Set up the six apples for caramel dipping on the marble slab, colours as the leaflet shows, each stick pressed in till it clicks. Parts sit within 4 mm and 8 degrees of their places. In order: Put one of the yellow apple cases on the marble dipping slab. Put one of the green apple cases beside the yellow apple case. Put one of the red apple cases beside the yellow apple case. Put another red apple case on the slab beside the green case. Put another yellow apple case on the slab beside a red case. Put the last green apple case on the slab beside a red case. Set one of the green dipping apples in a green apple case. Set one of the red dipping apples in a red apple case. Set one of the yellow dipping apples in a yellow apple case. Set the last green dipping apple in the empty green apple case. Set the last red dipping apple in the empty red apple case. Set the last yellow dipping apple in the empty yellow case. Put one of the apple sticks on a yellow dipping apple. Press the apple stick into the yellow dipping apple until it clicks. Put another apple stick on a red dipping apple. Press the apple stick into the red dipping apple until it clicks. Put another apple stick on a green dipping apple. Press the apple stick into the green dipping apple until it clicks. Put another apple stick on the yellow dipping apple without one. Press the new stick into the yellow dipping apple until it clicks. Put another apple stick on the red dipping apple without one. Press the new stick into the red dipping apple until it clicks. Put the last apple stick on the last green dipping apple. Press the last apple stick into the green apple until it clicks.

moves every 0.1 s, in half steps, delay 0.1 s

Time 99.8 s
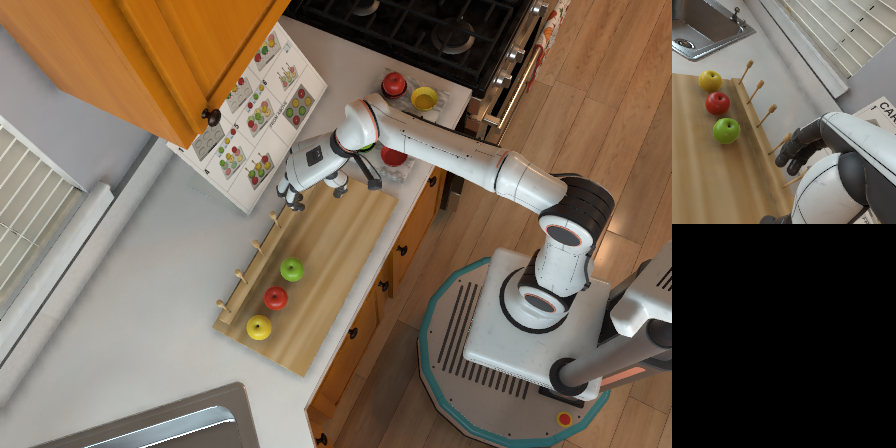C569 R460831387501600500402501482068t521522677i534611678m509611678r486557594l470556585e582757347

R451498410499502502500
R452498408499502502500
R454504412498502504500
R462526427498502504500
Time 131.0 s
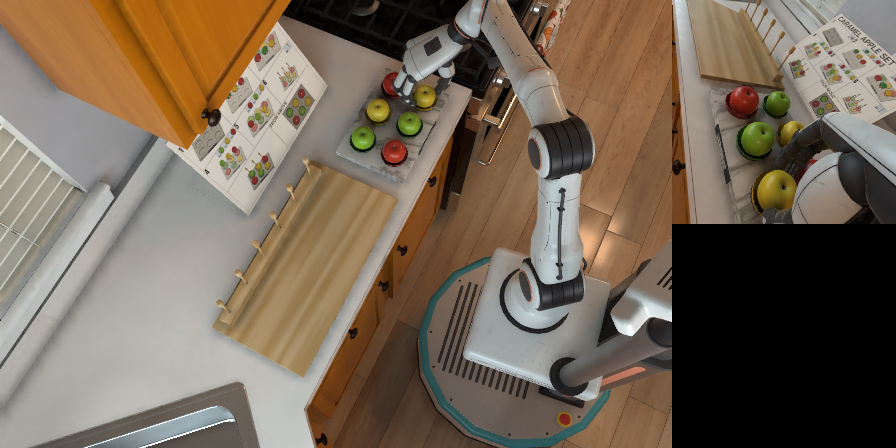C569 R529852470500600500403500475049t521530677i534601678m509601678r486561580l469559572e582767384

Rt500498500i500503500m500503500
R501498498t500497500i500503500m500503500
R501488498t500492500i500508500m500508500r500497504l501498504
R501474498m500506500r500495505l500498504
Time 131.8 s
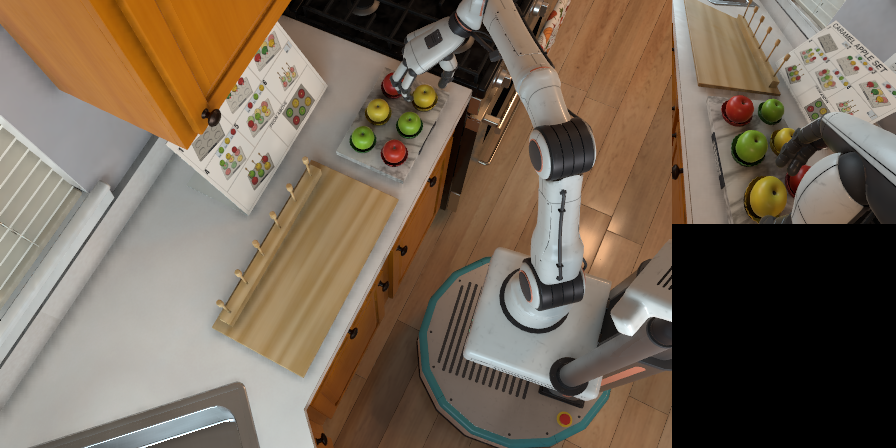C569 R529841470500600500403500475068t521522677i534611678m509611678r486557588l470556581e582766382

R501446498r500500503
R501466498r500500503l501500502
R501486498r500500503l501500502
hold
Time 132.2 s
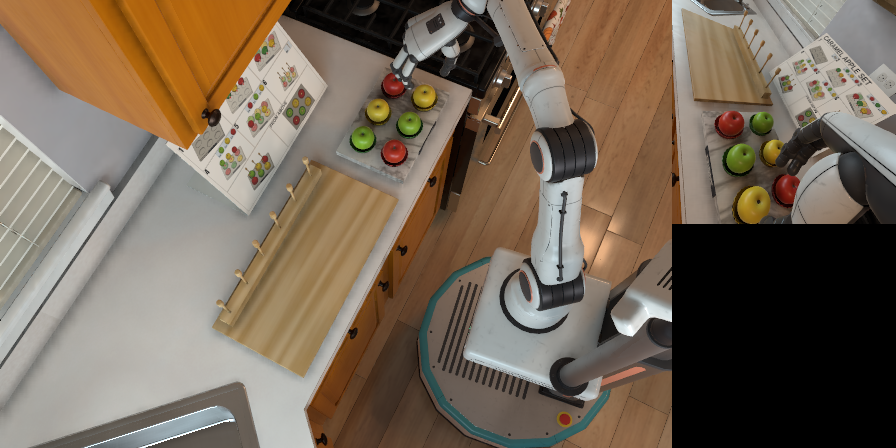C569 R529831470500600500403500475068t521522677i534611678m509611678r486556592l470556583e583766382

hold
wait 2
Rt500496501i499506501m500494498
Rt500485502i495517502m498471483
Rt500476501i491529500m499455455
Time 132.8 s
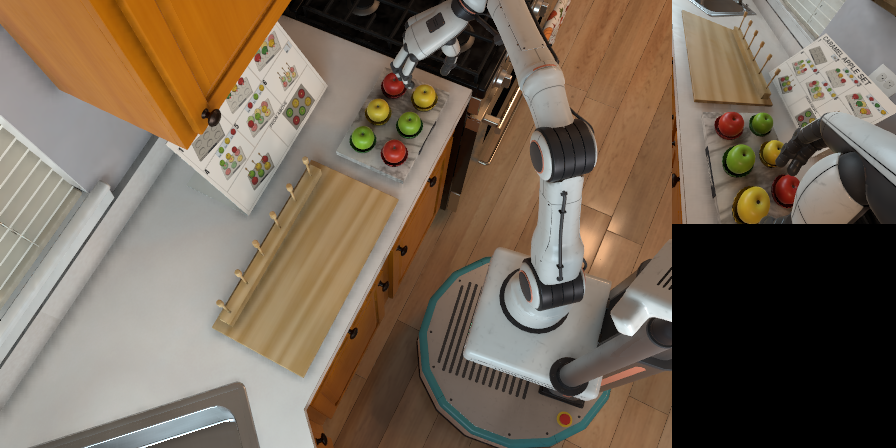C569 R530831470500600500403500475070t521519677i533615679m509606676r486557594l470556585e583766382

Rt501474499i492527498m500464442
Rt500478497i493516497m502483456
Ri496508497m501497476
Ri498503499m501499489
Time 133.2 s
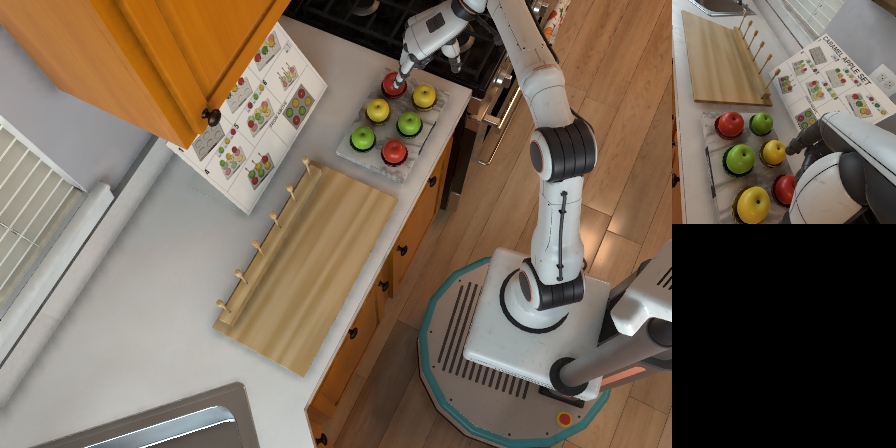C569 R530831470500600500403500475095t521488676i523647677m508562614r486557594l470556585e583766382

Rm500500494
hold
hold
hold
R499488497t500510501i499494501
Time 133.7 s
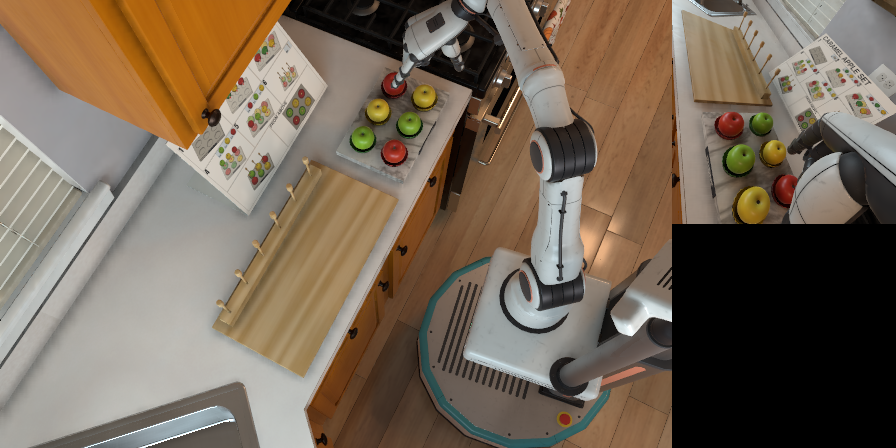C569 R529831470500600500403500475099t521484675i522647677m509562605r486557594l470556585e583766382

R494478494t500515501i499488501
R479472484t500515501i500488501
R462474473500502500500t500512500i500492499
R451484465t500513500i500492499
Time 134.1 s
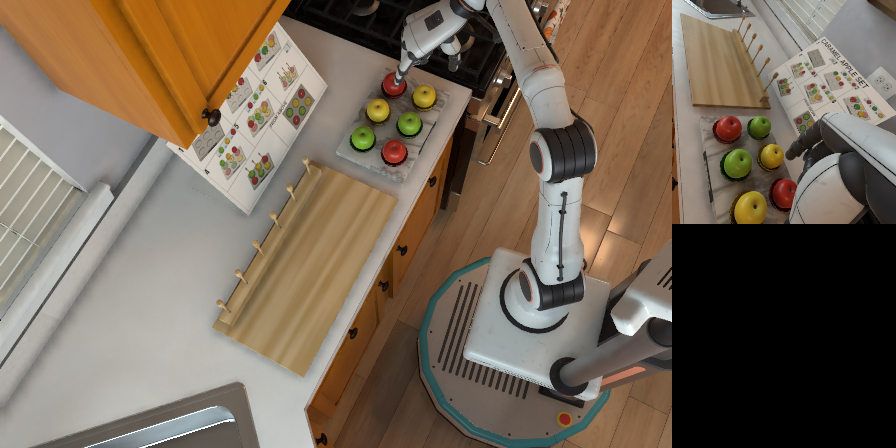C569 R526827468500600500403500475076t521501677i521633679m509562605r486557594l470556585e582765380

R446494462t500513500i500490500
R446498462500502500500t500512500i500488500
R444496461t500510499i500488500
R444498461501502503500t500509494i500489495
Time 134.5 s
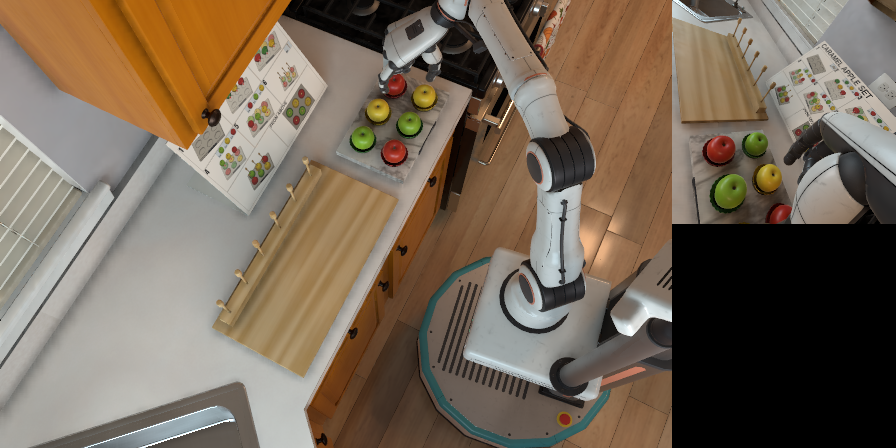C569 R516825461501600500403500476056t521515677i521622678m509562605r486557594l470556585e580764376

R446498462501502503500t500509488i500488487
R447498460t501508485i502488479
R446498462500502500500t500503492i502489485
R446498462500504500500t501505490i502490493
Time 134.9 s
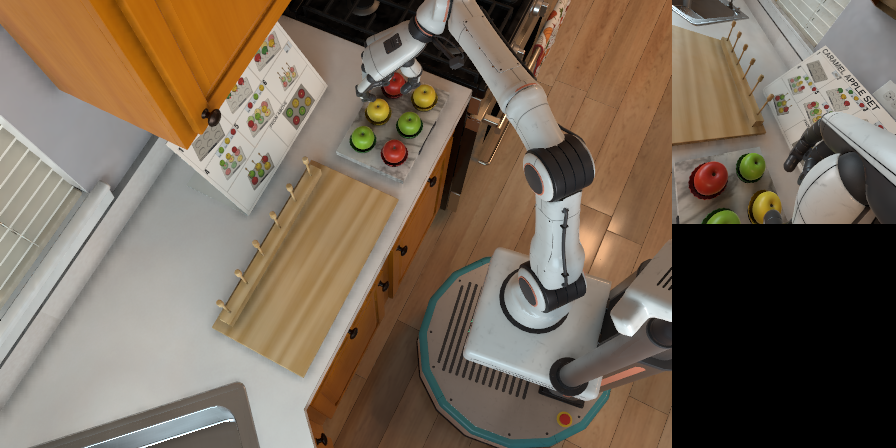C569 R504825453500600500403500478034t522528665i522604664m509562605r486557594l470556585e578762371

R446496462t502510493i501490499
R446496462501502503500t502512494i501494499
R446498462501502503500i500496499
R446498462501502503500t501505500i500498500
